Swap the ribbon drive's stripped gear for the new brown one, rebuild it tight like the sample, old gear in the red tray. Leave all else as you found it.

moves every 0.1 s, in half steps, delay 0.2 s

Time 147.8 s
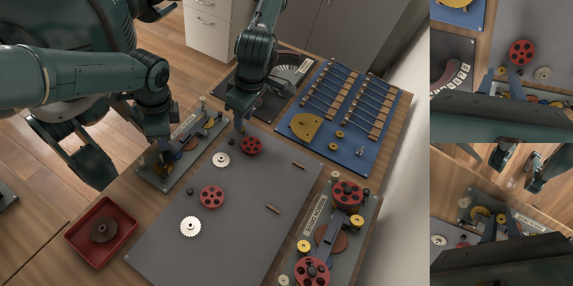C554 R476632347500600502495498600020e438539293 L523630362500600501443501418032e540579434

R500498498500612502500e496464534
R500498498500612502500
R500498500498610500500
R500498500498612500500
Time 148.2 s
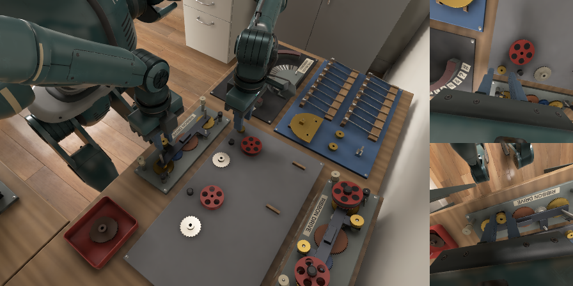C554 R476633347500600502571499571020e437532299 L523630362500600501443501418032e540579434

R500496500499610502500
R500496500500604502500
R500496500500564500500
hold
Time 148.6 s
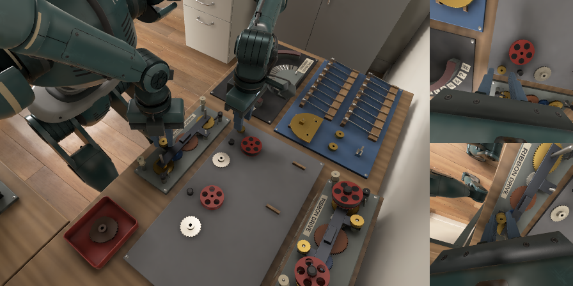C554 R476633347499600502600501496020e437524309 L523630362500600501443501418032e539579434

R500496500500504500500
hold
hold
R500496500500454500510
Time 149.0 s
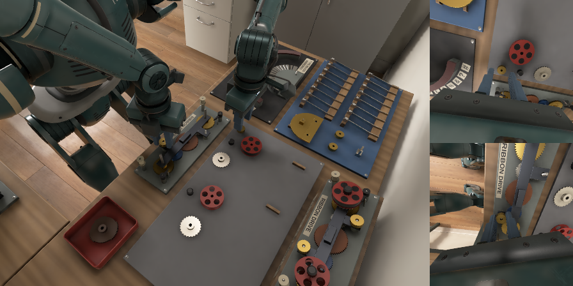C554 R476633347500600502597501477020e437522312 L523630362500600501443501418032e540579434

R500498500500406500507
R500498500500390500500
R500502500500390498500
R500502500500390498500
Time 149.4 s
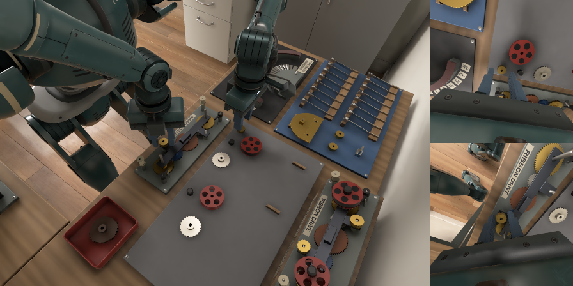C554 R476632347500600502598500521027e437525308 L523630362500600501443501418032e540579434

R498500500500388500500
R498500500500388500500
R500500500500390500500
R500502500500388500500e502528475
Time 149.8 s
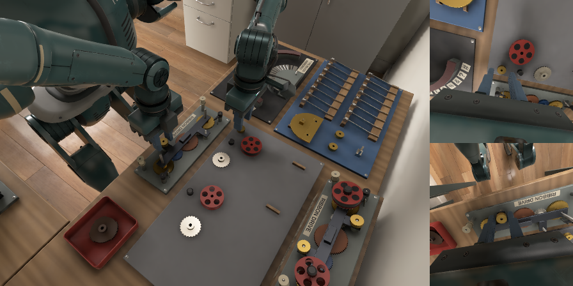C554 R476632347500600501551499586027e437533298 L523630362500600501443501418032e539579434

R500502500500388500500
R500500500500390500500
R500500500502390500500
R500500500502388500500e500524482
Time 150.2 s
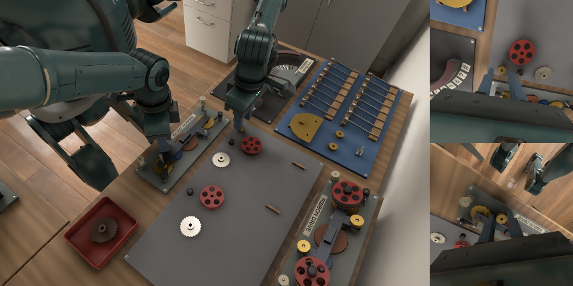C554 R476632347500600501472499596027e438539293 L523630362500600501443501418032e539580434

R500500500500388500500
R500500502500388500500
R500502500500388500500
R500500498502390500500e499520488
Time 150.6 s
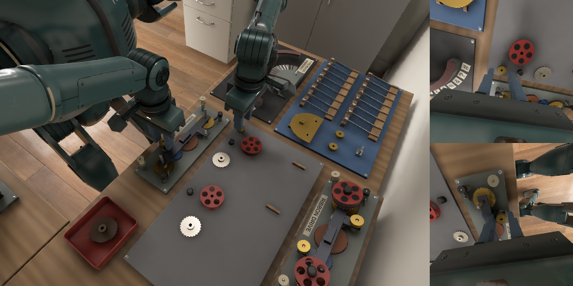C554 R476632347500600501406499534027e439547288 L523630362500600501443501418032e539579434

R498500500502390500500
R500500502500388500500
R500500500500390500500e502518493
R500500500500388500500
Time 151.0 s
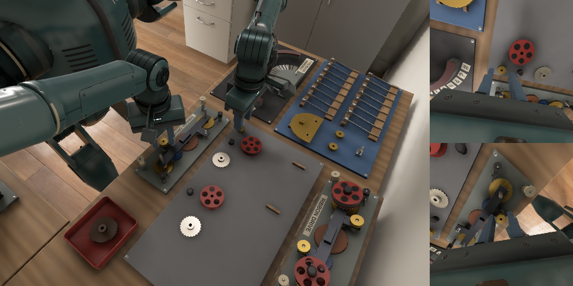C554 R476632347500600501411500454027e439552285 L523630362500600501443501418032e539579434

R500500500500388500500
R500502500502388500500e501518494
R500500500502388500500
R500500500500390500500
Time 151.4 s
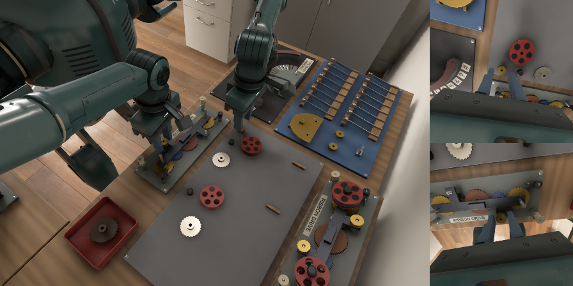C554 R476632347500600501464501407027e439555284 L523630362500600501443501418032e539579434

R500500500500390500500e503514497
R500500500500388500500
R500500500500404498487
R500500500500482500500
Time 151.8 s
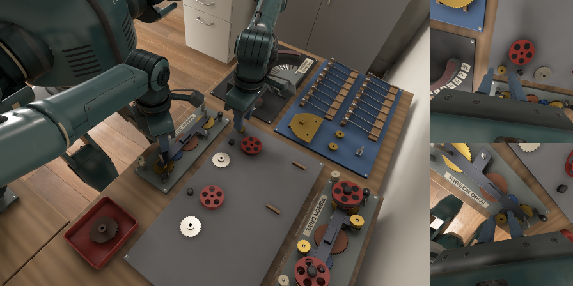C554 R476632347500600501553501415027e439559282 L523630362500600501443501418032e540579434

R500500500500564500500e499488504
R500500500500604500500
R500500500500610500500
R500500500500610500494e499480506
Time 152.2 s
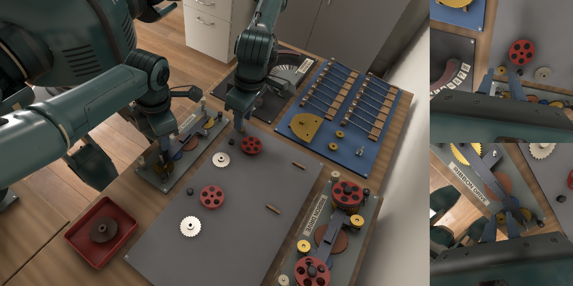C554 R476632347500600501541501409020e439560282 L523630362500600501443501418032e540580434

R500500500500612500500
R500500500500612500500
R500500500500612500500e498480509
R500500500500612502500
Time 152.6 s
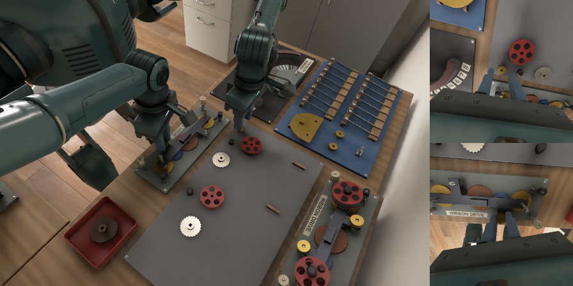C554 R476632347500600502451501413020e439555284 L523630362500600501443501418032e539579434

R500500500500612502500
R500500498498610500500e498476511
R500500498498610500500
R500500498498612500500e499474513
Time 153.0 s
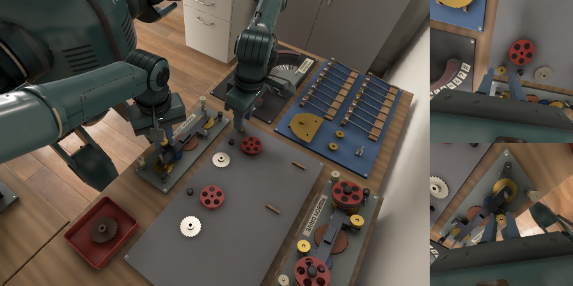C554 R476632347500600502403500477020e439551286 L523630362500600501443501418032e540579434

R500500498500612500500
R500500498500612502500e498474515
R500500498499610502500
R500500498499612502500
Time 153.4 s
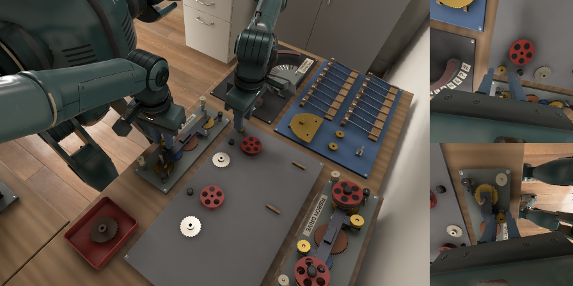C554 R476632347500600502412499547020e438547287 L523630362500600501443501418032e539579434

R498498499498612500500
R498498499498610500500e497468523
R498498499500612500500
R500498498500612502500
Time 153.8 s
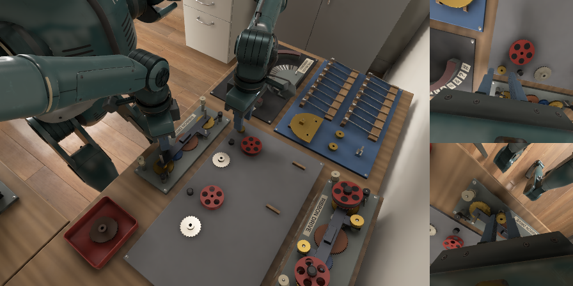C554 R476633347500600501485499599020e438540292 L523630362500600501443501418032e540579434

R500498498500612502500e499466529
R500498498499612502500
R500498498498610500500
R500498500498612500500
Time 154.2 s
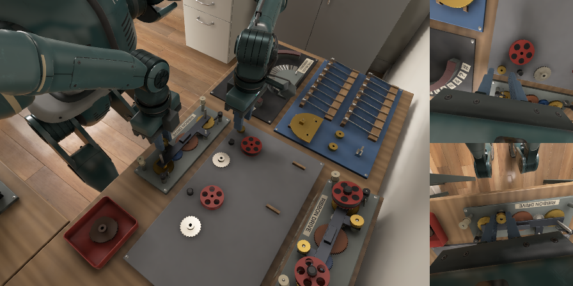C554 R476633347500600502555498584020e438535296 L523630362500600501443501418032e540579434

R500498500498612500500
R500496500500612500500e494462551
R500496500500602500500
R500496500500566500500
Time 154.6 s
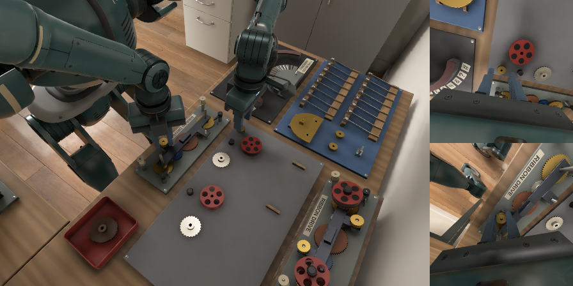C554 R476633347500600502600500506020e437526307 L523630362500600501443501418032e539579434

hold
hold
hold
R500496500500454500510
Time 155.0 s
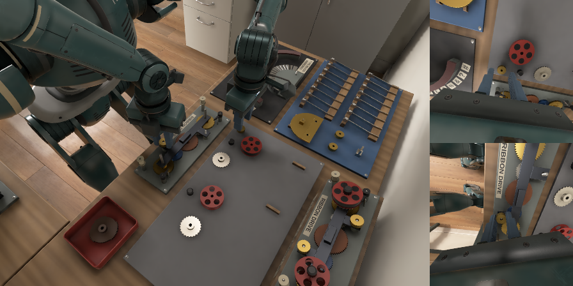C554 R476633347500600502597500477020e437523311 L523630362500600501443501418032e540579434

R500498500500408500507
R498500499500390500500
R500502500500388500500
R500502500500390500500
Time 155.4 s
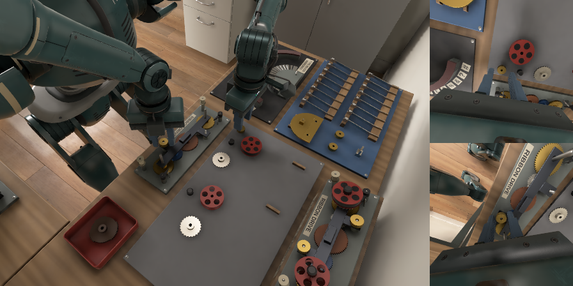C554 R476632347500600502595499530027e437528304 L523630362500600501443501418032e539579434

R500502500500388500500
R500500500500388498500
R500500500500388498500
R498500500500390500500e503526479
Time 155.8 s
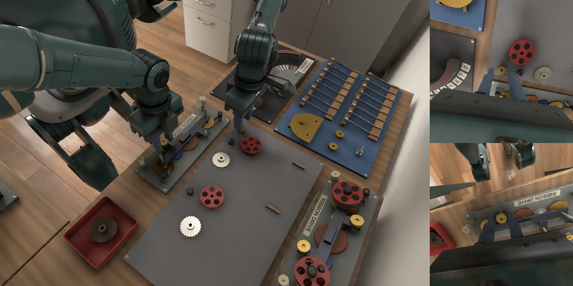C554 R476633347500600502551499586027e438534297 L523630362500600501443501418032e539579434

R498502500500390500500
R500502500500390500500
R500500500500390500500
R500500500500388500500e501524485
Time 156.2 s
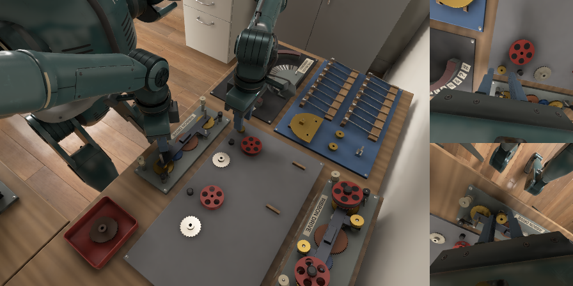C554 R476633347500600501462499593027e438542291 L523630362500600501443501418032e539579434

R500500500502390500500
R500500500502388500500
R500500500500388500500e503520489
R500502502500390500500
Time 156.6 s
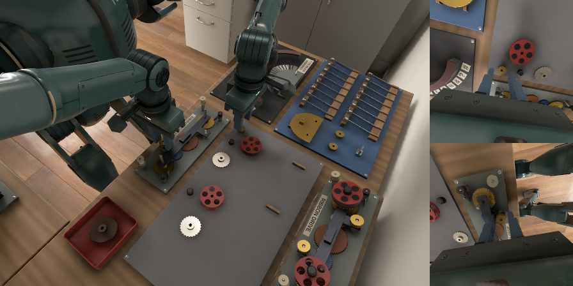C554 R476632347500600502406499534027e438548287 L523630362500600501443501418032e539580434

R500500502500388500500
R500500500500388500500e502522489
R500500500500390500500
R500500500502388500500e498514492
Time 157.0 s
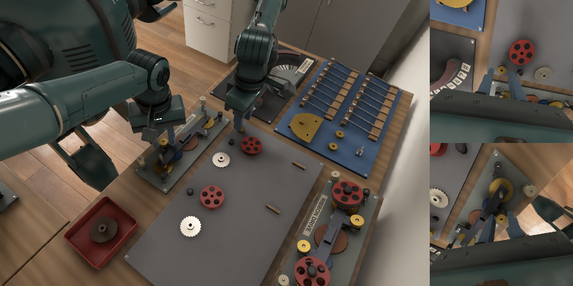C554 R476632347500600501411500454027e439553285 L523630362500600501443501418032e540579434

R500500500502388500500
R500500500500390500500
R500500500500390500500
R500500500500390500500e501514494
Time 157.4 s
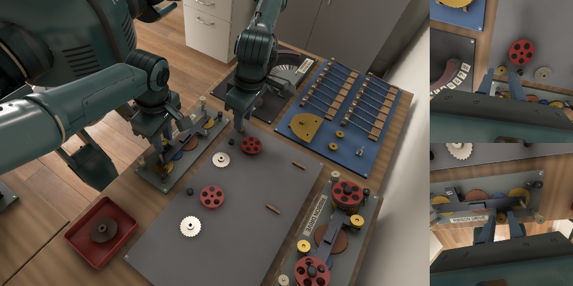C554 R476632347500600502464501407027e439555284 L523630362500600501443501418032e540579434

R500500500500390500500
R500502500500388500500e501512496
R500502500500402500487
R500500500500480500500
